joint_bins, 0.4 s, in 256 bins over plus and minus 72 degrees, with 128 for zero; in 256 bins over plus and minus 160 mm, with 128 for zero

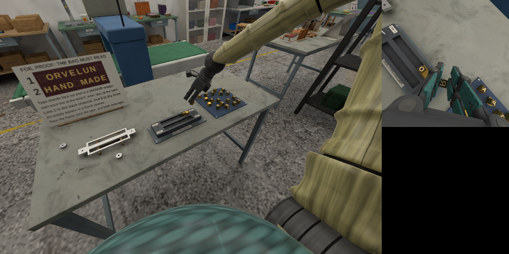R joints 151 34 12 116 -32 -21 -30, 732 -255 106, 35 35 -87, 72 -70 1, 19. Torso joints 511. Base. Camera 126 -29 541, 65 -25 -72, -36 -93 0

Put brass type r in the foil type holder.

110 142 157 121 125 94 80 1 128 128 128 128
